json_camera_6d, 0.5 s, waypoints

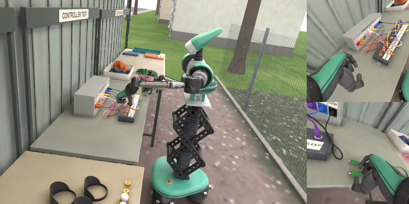R -70 -78 2395, -25 96 12, -90 -27 35, 17, tips 17 24 106, 17 70 108, 7 43 74, -10 40 66, -21 39 59. L -176 15 1574, 4 80 59, 83 30 -47, 12, tips 18 -28 107, 18 -66 108, 6 -44 74, -10 -40 66, -21 -39 60. Base. Camera 1646, 13 -92 -36
{"right": {"position": [-0.070, -0.078, 2.395], "rotation": [-0.366, 0.022, -0.931, -0.898, -0.272, 0.346], "gripper": 0.017, "thumb": [0.017, 0.024, 0.106], "index": [0.017, 0.070, 0.108], "middle": [0.007, 0.043, 0.074], "ring": [-0.010, 0.040, 0.066], "little": [-0.021, 0.039, 0.059]}, "left": {"position": [-0.176, 0.015, 1.574], "rotation": [0.554, -0.513, 0.656, 0.831, 0.302, -0.467], "gripper": 0.012, "thumb": [0.018, -0.028, 0.107], "index": [0.018, -0.066, 0.108], "middle": [0.006, -0.044, 0.074], "ring": [-0.010, -0.040, 0.066], "little": [-0.021, -0.039, 0.060]}, "base": [0.000, 0.000, 0.000]}

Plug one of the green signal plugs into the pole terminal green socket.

{"right": {"position": [-0.077, -0.057, 2.401], "rotation": [-0.393, 0.013, -0.920, -0.884, -0.282, 0.373], "gripper": 0.017, "thumb": [0.017, 0.025, 0.106], "index": [0.017, 0.069, 0.108], "middle": [0.007, 0.043, 0.074], "ring": [-0.010, 0.040, 0.065], "little": [-0.021, 0.039, 0.059]}, "left": {"position": [-0.176, 0.015, 1.574], "rotation": [0.554, -0.513, 0.656, 0.831, 0.302, -0.466], "gripper": 0.012, "thumb": [0.018, -0.027, 0.107], "index": [0.018, -0.066, 0.108], "middle": [0.006, -0.044, 0.074], "ring": [-0.010, -0.040, 0.066], "little": [-0.021, -0.039, 0.060]}, "base": [0.000, 0.000, 0.000]}
